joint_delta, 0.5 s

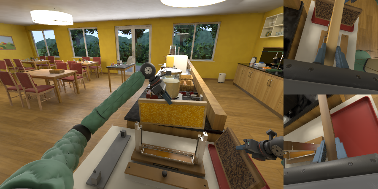R joints 43 28 -37 107 -132 76 34, 858 -71 975, 52 47 -72, 33 -88 -34, 25. L joints 52 49 -23 109 93 -95 -22, 754 305 1193, 22 -59 -78, -94 -35 0, 25. Torso joints 690. Camera 141 57 1488, 75 54 -37, 58 -81 0

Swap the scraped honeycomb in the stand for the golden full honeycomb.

R499500501501501499500475 L448508501510481536475475
